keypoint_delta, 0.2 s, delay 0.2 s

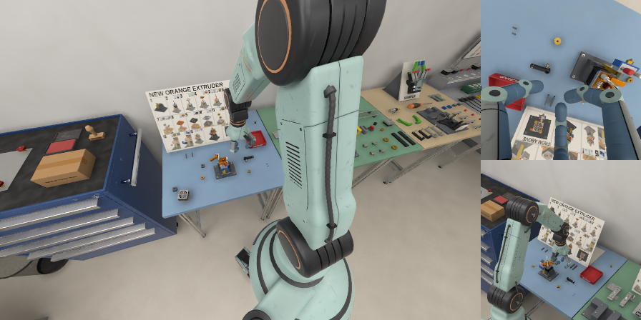R -9 557 463, 0 100 2, -100 0 -10, 27, tips 0 -38 141, 12 7 133, -12 7 133. Base. Camera 678, 0 82 58, 100 0 0

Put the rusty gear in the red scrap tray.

R448469463488500491508499506t500517491i500500500m499500500 B500500500
